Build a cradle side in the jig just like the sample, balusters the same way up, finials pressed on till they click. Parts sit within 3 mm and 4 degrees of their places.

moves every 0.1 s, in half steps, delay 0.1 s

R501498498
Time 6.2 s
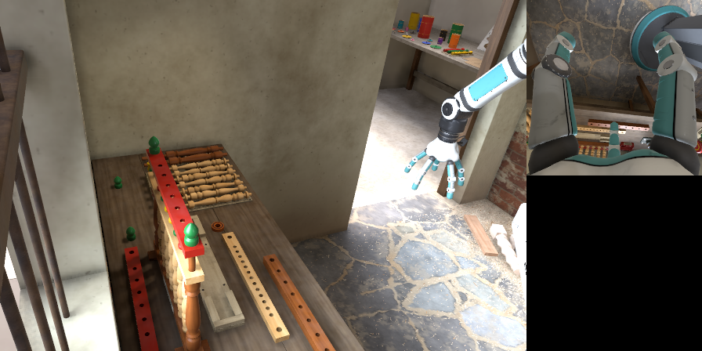C532 R657672543500600500463500407158t500410647i585472647m553573647r447573647l415472647e682537476

Ri502499499l498499499
Ri510497495l490497495
Ri519494490l481494490
Ri518494489l482494489
Ri517495487l483495487
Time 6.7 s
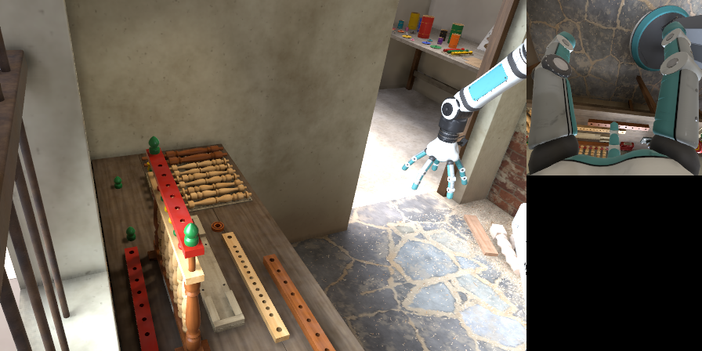C532 R657672543500600500463500407158t500410647i600467640m553573647r447573647l400467640e682537476

hold
Ri509497492l491497492
hold
Ri504499496l496499496
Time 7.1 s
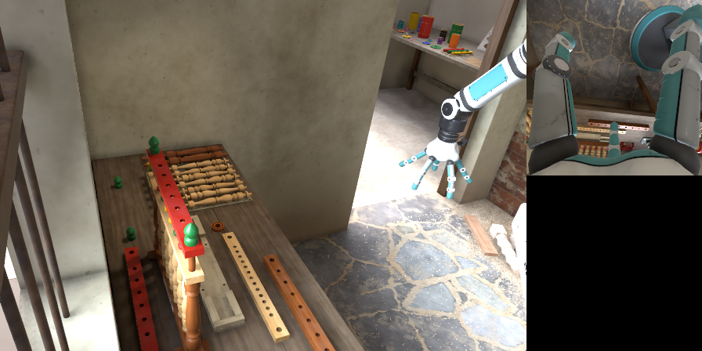C532 R657672543500600500463500407158t500410647i610464632m553573647r447573647l390464632e682537476

Ri502499498l498499498 B501499501
B504495504
B508489509
B513483514
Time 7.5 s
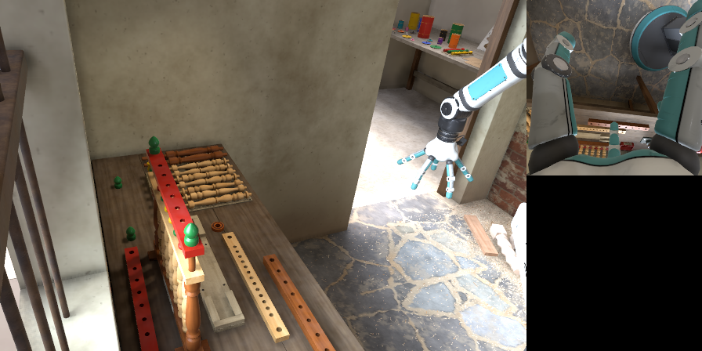C532 R656672544500600500463500407158t500410647i613463629m553573647r447573647l387463629e682537477

B517478519
B521473523
B524468527
B528464530
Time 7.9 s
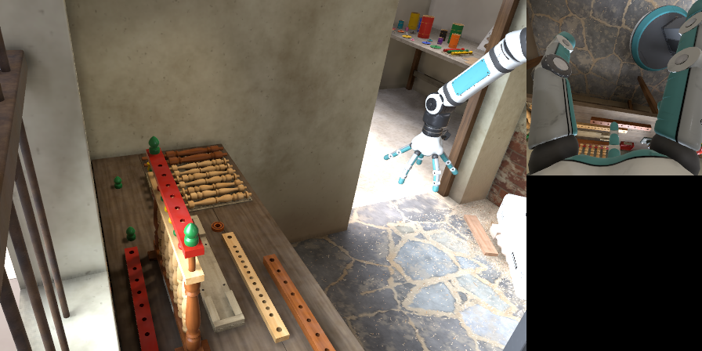C532 R646672553500600500469500405158t500410647i613463629m553573647r447573647l387463629e676537486

B531460534
B535457537
B537453540
B540450542
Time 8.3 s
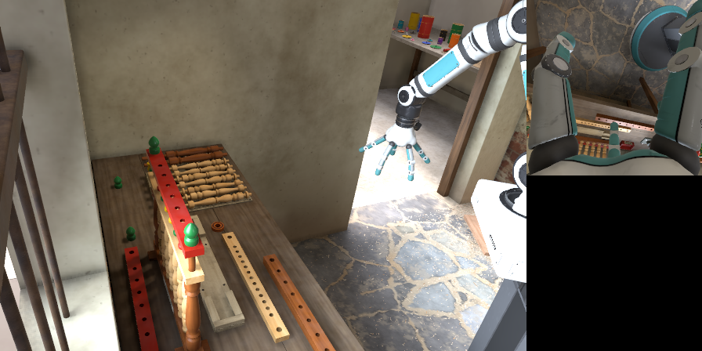C532 R627672567500600500479500402158t500410647i613463629m553573647r447573647l387463629e665537503

B542448545
B544446547
B545445548
B545444548
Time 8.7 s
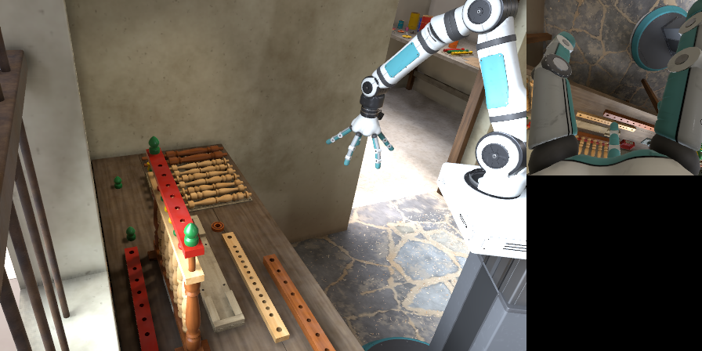C532 R600672582500600500493500400158t500410647i613463629m553573647r447573647l387463629e646537523

B546444549
B546443549
B545444549
B544445548
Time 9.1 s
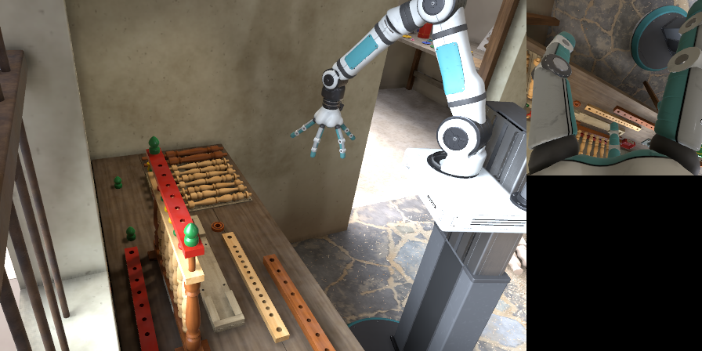C532 R569672594500600500508500400158t500410647i613463629m553573647r447573647l387463629e624537543

B543447546
B542448544
B540451542
B537454540
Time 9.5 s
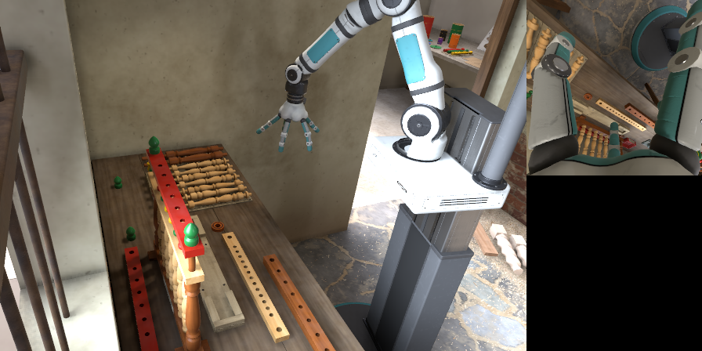C532 R538672601500600500521500402158t500410647i613463629m553573647r447573647l387463629e600537558

B533458537
B530461533
B527465530
B524469526
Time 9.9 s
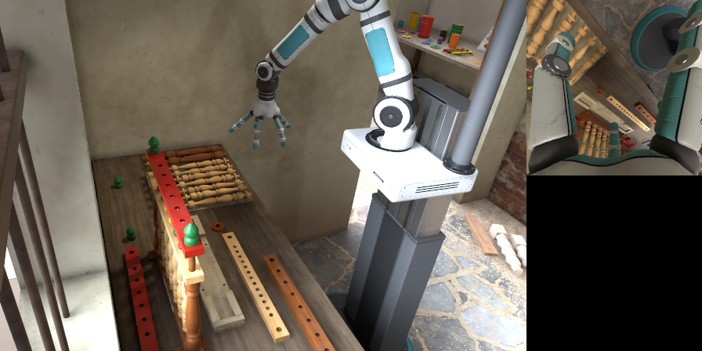C532 R514672604500600500532500405158t500410647i613463629m553573647r447573647l387463629e579537568

B520474522
B516479517
B512485513
B507490509
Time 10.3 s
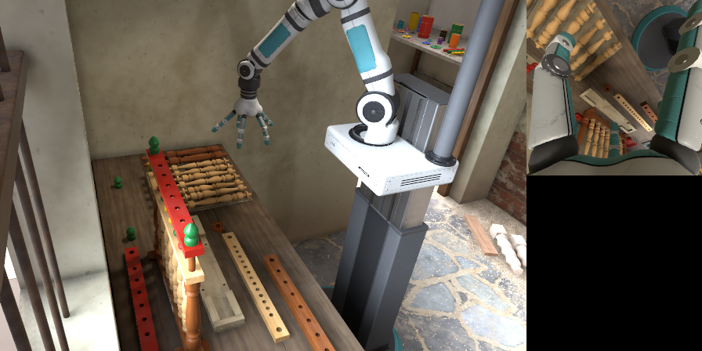C532 R500672604500600500537500407158t500410647i613463629m553573647r447573647l387463629e566537572

B503496504
hold
hold
hold
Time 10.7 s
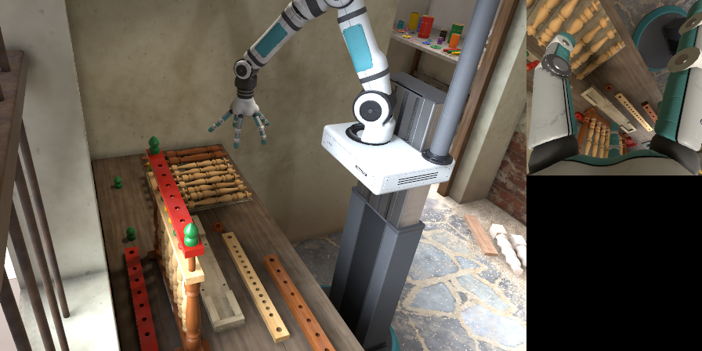C532 R498672604500600500538500408158t500410647i613463629m553573647r447573647l387463629e563537573

hold
hold
hold
hold
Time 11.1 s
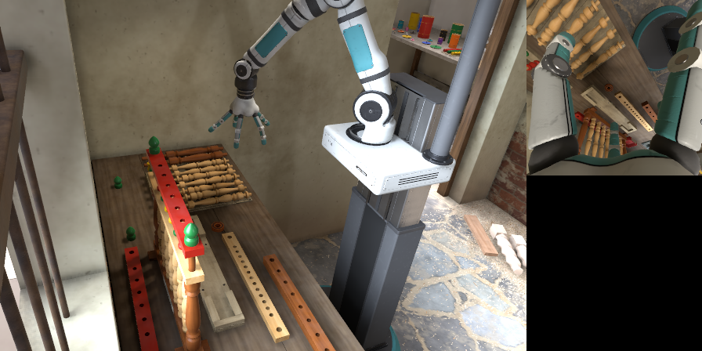C532 R498672604500600500538500408158t500410647i613463629m553573647r447573647l387463629e563537573

R507504486500504500500t500503500m498498500r502498500
R511510468499512497500t500506500m496495500r504495500
R517520442498520495500t500509500m495493500r505493500
R523530420498528495500t500510500m495492500r505492500
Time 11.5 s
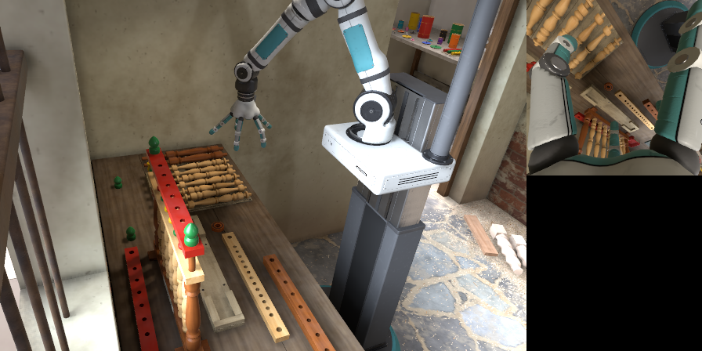C532 R499674599502600500533499405154t500415647i613463629m550569647r450569647l387463629e563537572

R530534406501534494500t500509500m494492500r506492500
R535534401502536492500t500507500m494492500r506492500
R536534402501536494500t500505500m494491500r506491500
R538536403501536494500t500505500m494491500r506491500
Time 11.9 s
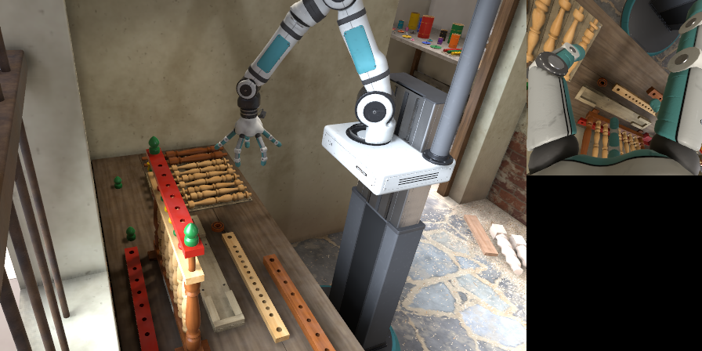C532 R506681579507600499508499400129t500426647i613463629m542559647r458559647l387463629e561537566

R540536404503536493500t500506500m494491500r506491500
R540536404505536494500t500507500m493491500r507491500
R540536404505536494500t500508500m493491500r507491500
R540536404506534496500t500508500m493491500r507491500
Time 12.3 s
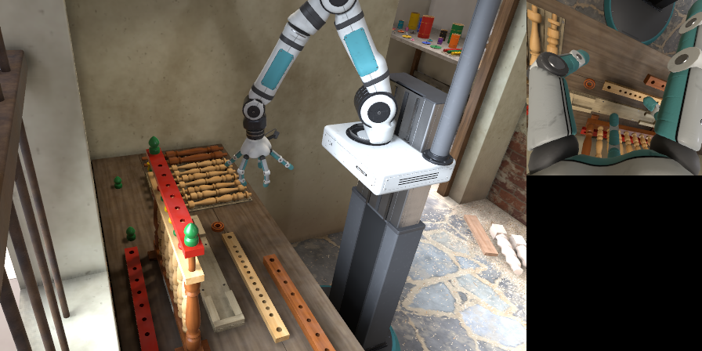C532 R514689558511599501481503402106t500434647i613463629m535548647r465548647l387463629e557538558

R542536405508534497500t500508500m493491500r507491500
R542536405507534499500t500508500m493491500r507491500
R542538405506534501500t500508500m493491500r507491500
R542538405508534502500t500509500m497495500r503495500
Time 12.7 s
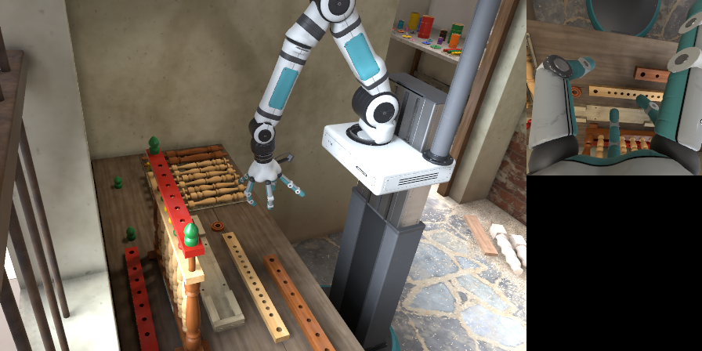C532 R522698537514599504457510410081t500444647i613463629m526537647r473537647l387463629e553541546

R537538405507532503500t500510500m498496500r503496500
R536538404506532505500t500511500
R536540404504532506500t500504499m497496499r503496499l501500501
R533540405503530508500t500512496i497501503m492490496r507490496l503501503
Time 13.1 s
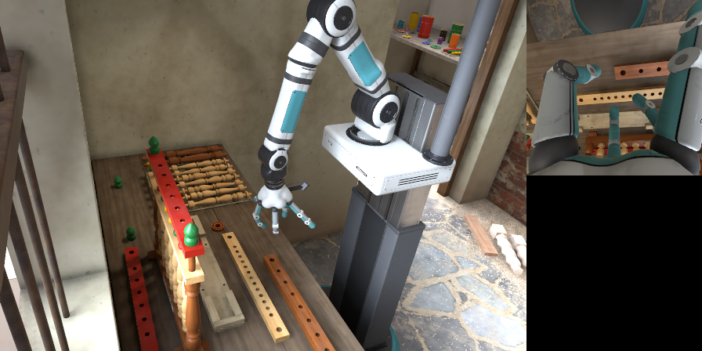C532 R530706515512599508437514424065t500457647i613463629m524532647r477532647l387463629e551547529

R531540404500530509500t500503500i499500500m500500499r499500500l500501500
R532540402497528510500t500504499i499500500m499499499r501499499l500501500
R533538405497528510500t500498502i502500498m504505502r496505502l498500498
R535538406496526509500t500499501i502500498r498503501l497499497
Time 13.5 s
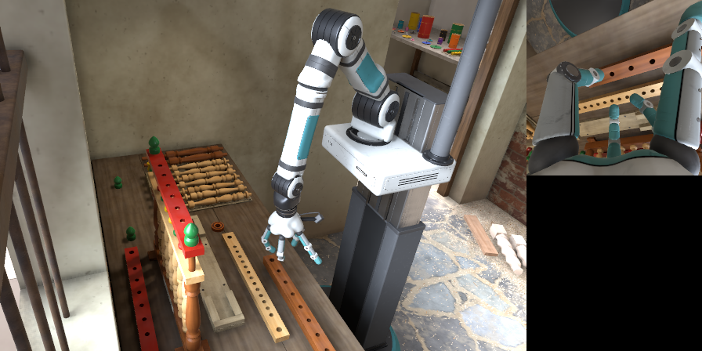C532 R537715494507599508421510439056t500462645i609464632m521528645r479528646l390465632e553554512

R536540404494524508500m502503501
R537538407492524507500
R533534418493520505500i502499498
R531528433494516504500i505498496
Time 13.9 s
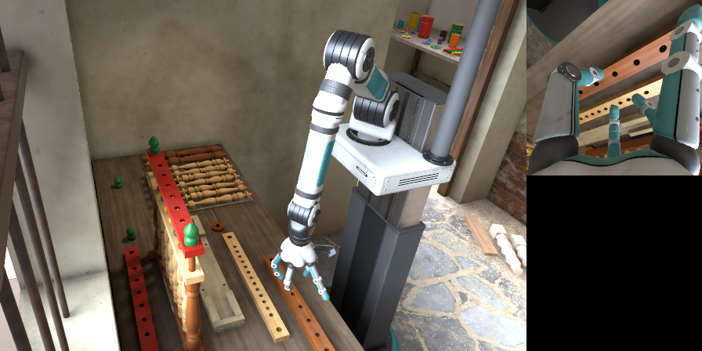C532 R545724474502600504411503455061t500461647i608465634m523531647r477531647l389464631e559563498

R523520453494512504500
R514512471495506502500
R506504487496502500500
hold
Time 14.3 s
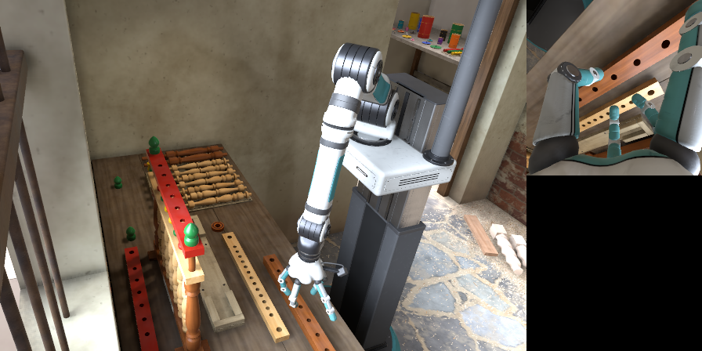C532 R549728464500600501408500461061t500461647i612463630m523532646r477531647l389464631e563568491

hold
hold
hold
hold
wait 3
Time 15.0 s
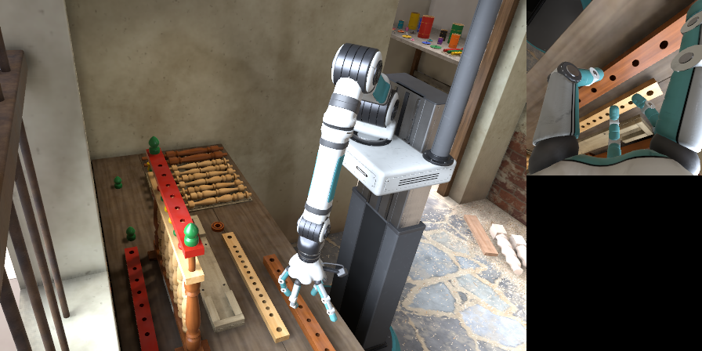C532 R549728464500600500408500461061t500461647i613463629m523532646r477531647l389464631e563568491

R502496505
hold
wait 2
R501510503
R501524503
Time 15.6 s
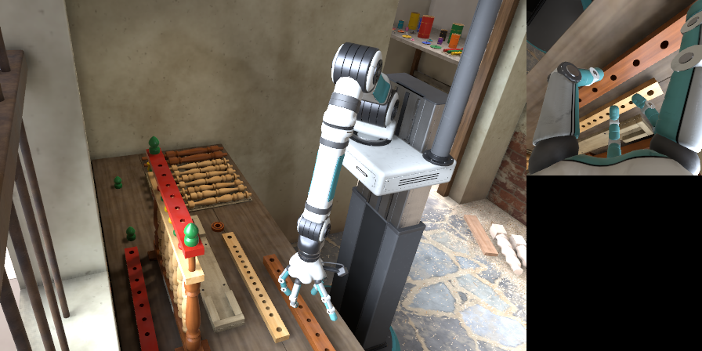C532 R549728464500600500408500461061t500461647i613463629m523532646r477531647l389464631e563568491

R501540503
R501550503
R500550504
R501542503
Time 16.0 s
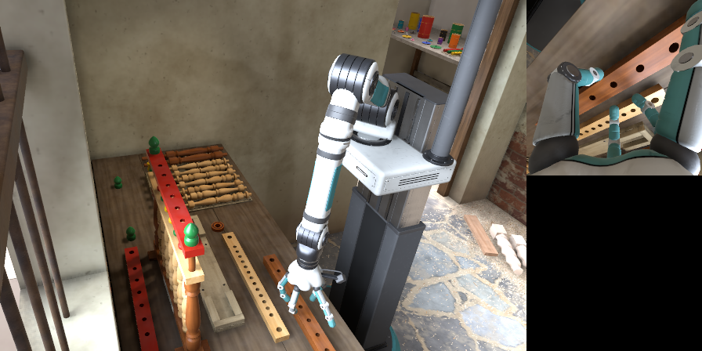C532 R549737464500600500408500461061t500461647i613463629m523532646r477531647l389464631e561575487

R501530503500500500500
R501518503
R501508503
hold
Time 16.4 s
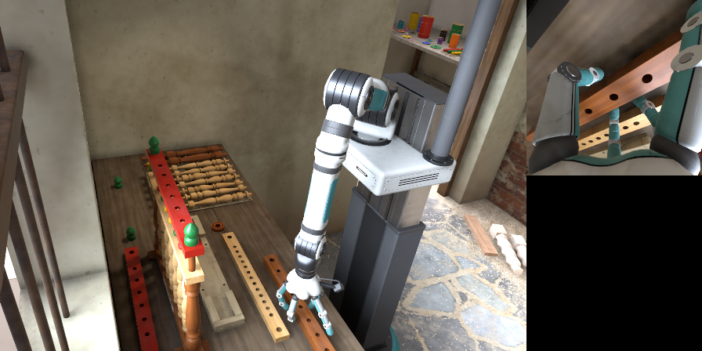C532 R549744464500600500408500461061t500461647i613463629m523532646r477531647l389464631e560582484

hold
Rt500502500m499499500r501499500l499499498
Rt500505500m497496500r503496500
Rt500508500m495493500r505493500
Rt500510500m494491500r506491500
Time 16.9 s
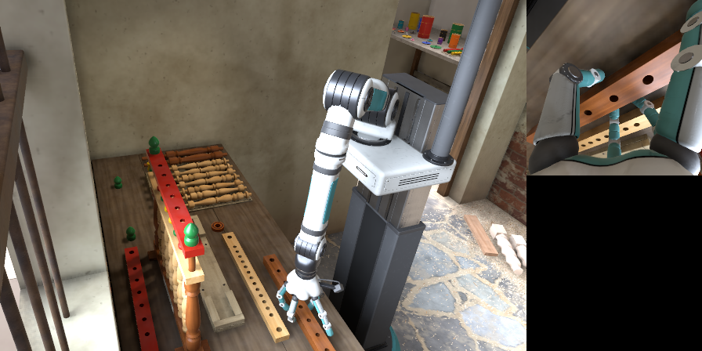C532 R549744464500600500408500461056t500464647i613463629m521529647r479529647l391465632e560582484

Rt500511500m493491500r507491500
Rt500502499m499498499r502498499
Rt500514492i496501503m493490494r507489493l498499498
Rt500526483i494502505m487480487r513480486l501500501
